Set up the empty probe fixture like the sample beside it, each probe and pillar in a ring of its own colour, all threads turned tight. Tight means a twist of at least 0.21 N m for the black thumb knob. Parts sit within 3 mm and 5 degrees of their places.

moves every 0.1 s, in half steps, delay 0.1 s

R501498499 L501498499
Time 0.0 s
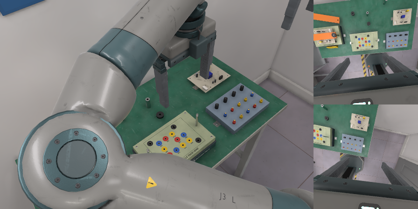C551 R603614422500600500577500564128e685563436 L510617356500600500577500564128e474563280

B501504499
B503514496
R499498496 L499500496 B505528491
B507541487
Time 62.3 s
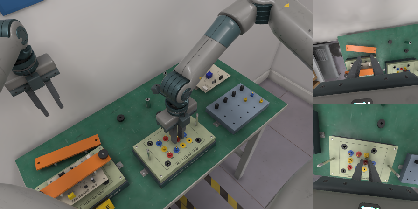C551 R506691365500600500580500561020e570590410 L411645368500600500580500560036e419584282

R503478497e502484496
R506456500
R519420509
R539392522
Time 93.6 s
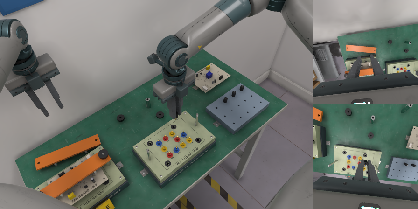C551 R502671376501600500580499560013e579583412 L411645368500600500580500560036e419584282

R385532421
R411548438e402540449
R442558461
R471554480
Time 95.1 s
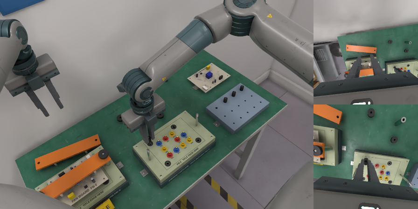C551 R481684362500600500580500561013e553592400 L411645367500600500580500560036e419584282

hold
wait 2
R503500500
R503502500
R503508500
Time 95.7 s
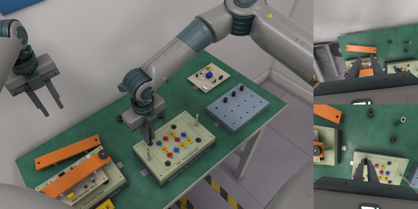C551 R481684362500600500580500561013e553592400 L411645367500600500580500560036e419584283

R501514499
R501522499
R503526500
hold
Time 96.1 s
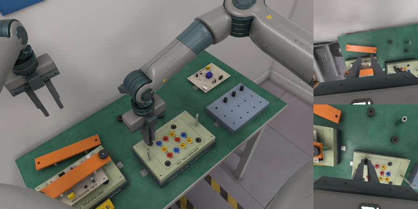C551 R481686362500600500580500561013e553593400 L411645367500600500580500560036e419584283

R503510500
hold
hold
R504500499500500500510
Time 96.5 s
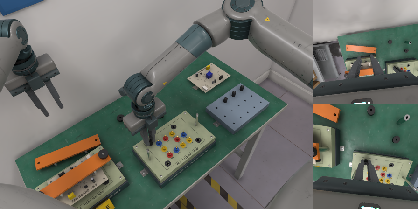C551 R481689362500600500580500561013e553595400 L411645367500600500580500560036e419584283

R504498499
hold
hold
R501494499
R501478499
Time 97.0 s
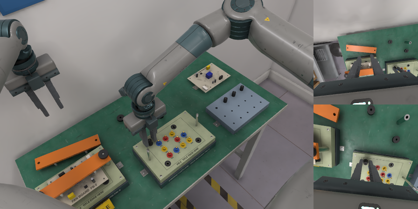C551 R481689362500600500580500561023e553595401 L411645368500600500580500560036e419584283

R507458502
R532432520
R563418540e569446534
R598426562e604446551
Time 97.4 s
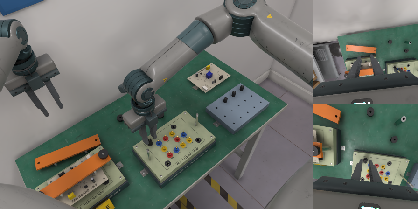C551 R482684363500600500580500561023e554592401 L410645367500600500580500560036e419584283

R621444576
R634466584
R636480587
R638492588e648498552
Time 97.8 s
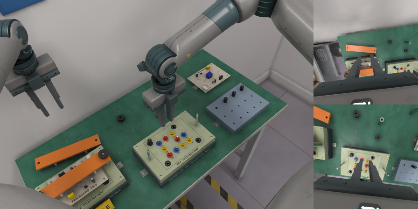C551 R499673374499600500580501561023e574584410 L411645368500600500580500560036e419584283

R638500588e648504543
R638508588e649510535
R636516587e650520528
R636524587e649528521
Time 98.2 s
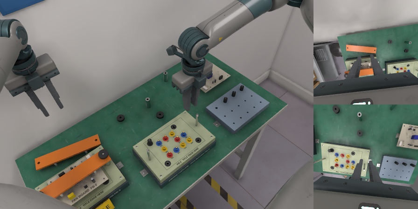C551 R521673389499600500579501561023e599584418 L411645367500600500580500560036e419584282

R635532585e647534512
R631546584e641544506
R623560578e627548500
R601574563
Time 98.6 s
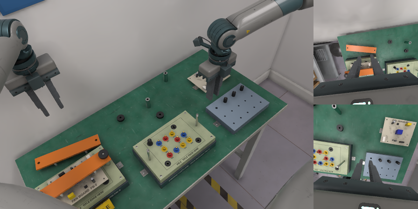C551 R543678403499600500580501561023e624589421 L411645368500600500580500560036e419584282

R574584546
R543580526
R519568512
R506544503
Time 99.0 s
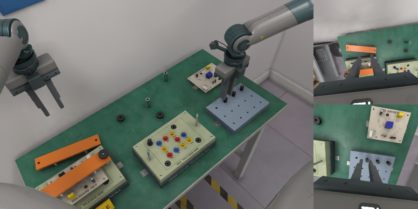C551 R557691412499600500580501561023e638598420 L411645368500600500580500560036e419585282

R501522499
hold
hold
hold
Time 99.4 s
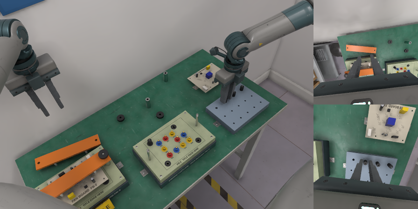C551 R558697412500600500580500561023e638601421 L411645368500600500580500560036e419584282

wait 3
R499498499
hold
hold
R500498497
hold
hold
R501498499500500500477
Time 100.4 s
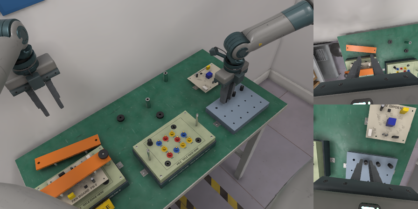C551 R557697412500600500580500561023e637601421 L411645368500600500580500560036e419584282

hold
hold
hold
R500486497
R500464497
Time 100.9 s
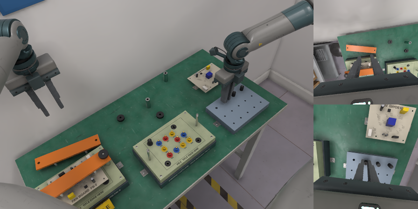C551 R557697412500600500580500561013e637601421 L411645368500600500580500560036e419584282

R495430491e497458494
R484396479
R466380457
R446382433
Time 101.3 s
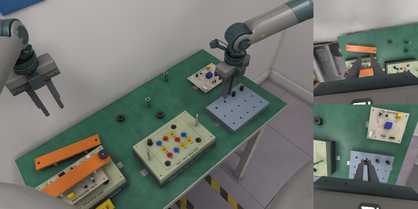C551 R556685411499600500580500561013e638595420 L411645368500600500580500560036e419585282

R429400413e415434496
R415420399e390438495
R407440390e373444492
R403456382e363454487
